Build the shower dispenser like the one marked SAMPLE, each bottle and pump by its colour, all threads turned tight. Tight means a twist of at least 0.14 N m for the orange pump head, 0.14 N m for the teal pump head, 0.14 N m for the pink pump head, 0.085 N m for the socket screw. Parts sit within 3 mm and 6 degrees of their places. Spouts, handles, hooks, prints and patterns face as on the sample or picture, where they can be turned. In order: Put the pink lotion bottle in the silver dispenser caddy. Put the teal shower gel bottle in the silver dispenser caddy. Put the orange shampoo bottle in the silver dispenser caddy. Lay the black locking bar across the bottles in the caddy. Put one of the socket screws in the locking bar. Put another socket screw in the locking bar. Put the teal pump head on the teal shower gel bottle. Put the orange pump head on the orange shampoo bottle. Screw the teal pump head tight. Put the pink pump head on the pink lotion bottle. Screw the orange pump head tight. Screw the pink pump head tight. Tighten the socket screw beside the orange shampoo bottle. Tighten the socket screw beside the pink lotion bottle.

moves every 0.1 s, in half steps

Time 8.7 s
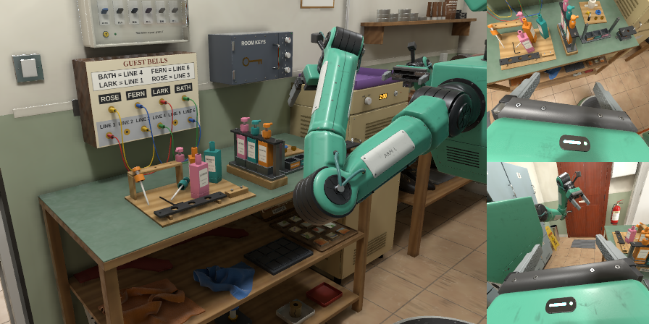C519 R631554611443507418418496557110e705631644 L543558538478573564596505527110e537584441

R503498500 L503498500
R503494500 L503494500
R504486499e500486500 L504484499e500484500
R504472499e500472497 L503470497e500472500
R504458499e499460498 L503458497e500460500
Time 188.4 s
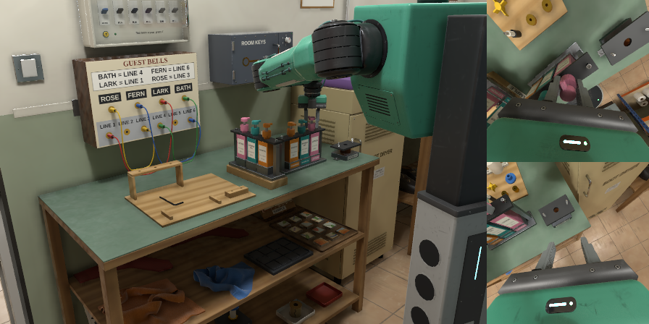C519 R627603662481584550593500536052e730553624 L567611677500600500596500473031e519545597

L498498496500618500500
L499498497500618500500
L499498497500616500500
L499498497500616500500
L499498497501616498500
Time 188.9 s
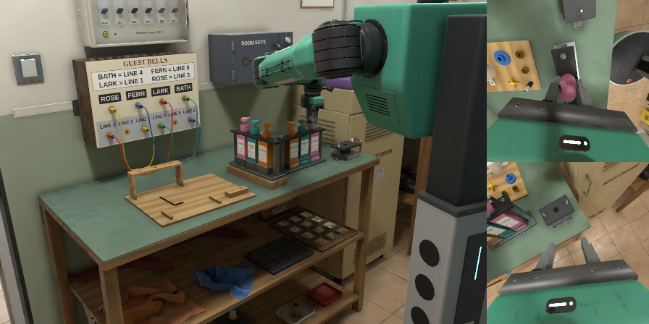C519 R627603662481584550593500536052e730553624 L567611677499600499524500403031e519542597

L499498497501618498500
L498498496500606500500
L499498497500588500500
L499498497500560500500
L499498497500528500500
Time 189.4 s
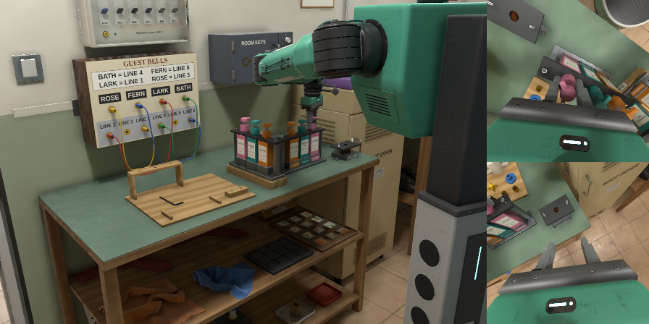C519 R627603662481584550593500536052e730553624 L567611677499600499442499418031e519541598

L498498496500508500527
hold
hold
hold
L499498497501484498500
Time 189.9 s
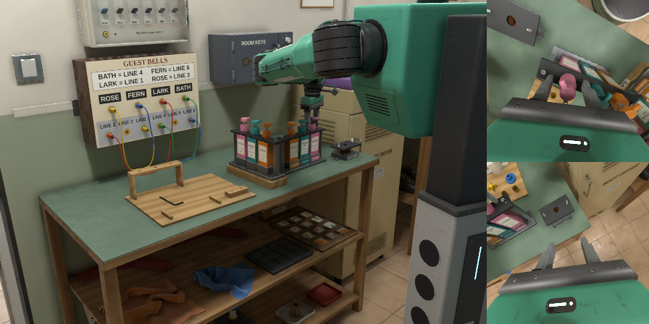C519 R627603662481584550593500536052e730553624 L567611677499600499439498420058e519541598

L499498497500456500500
L499498497500434500500
L500498496500428500500
L499498497500444500468
L499498497500472500500
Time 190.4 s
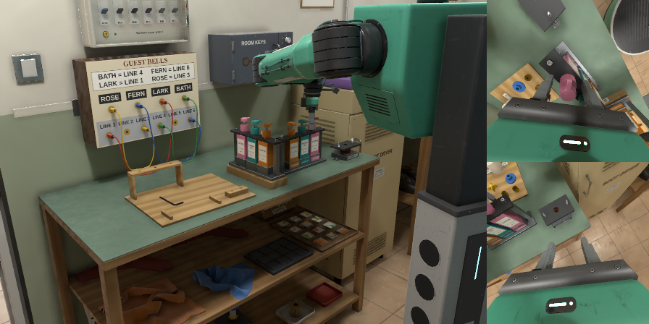C519 R627603662481584550593500536052e730553624 L567611677499600499484499401051e519541598

hold
hold
hold
hold
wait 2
L498498496500522500500
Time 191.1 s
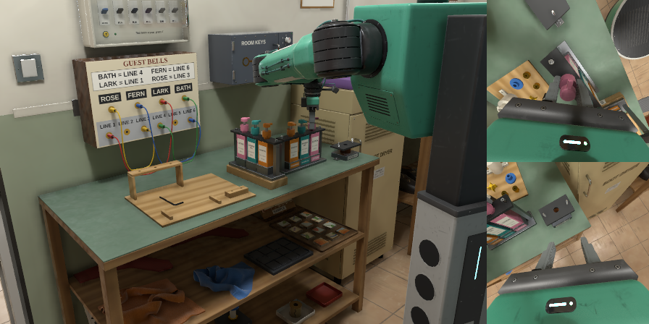C519 R627603662481584550593500536052e730553624 L567611677499600499486499401031e519542598

L498498496500546500500
L498498496500570500500
L499498497500586500500
L499498497500592500500
L499498497500590500500
